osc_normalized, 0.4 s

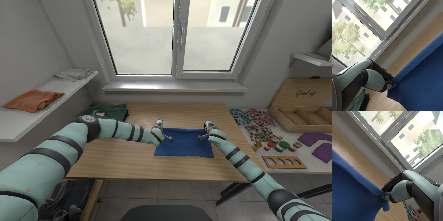R 566 -263 954, 41 -5 -91, 90 -14 41, 0, tips 9 33 104, 17 45 105, 4 46 106. L 573 35 955, 42 -1 -91, -91 2 -42, 0, tips 14 -32 105, 18 -45 106, 3 -43 104. Base. Head 0 40. Camera 86 -1 1532, 75 0 -66, 0 -100 0

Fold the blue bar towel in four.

[-0.284, 0.008, -0.031, -0.014, -0.097, 0.039, 1.00, 0.000, 0.000, 0.000, 0.000, 0.000, 0.000, 0.000, 0.000, 0.000, -0.284, 0.005, -0.028, -0.002, -0.103, -0.002, 1.00, 0.000, 0.000, 0.000, 0.000, 0.000, 0.000, 0.000, 0.000, 0.000, 0.000, 0.000, 0.000, 0.000, 0.000]
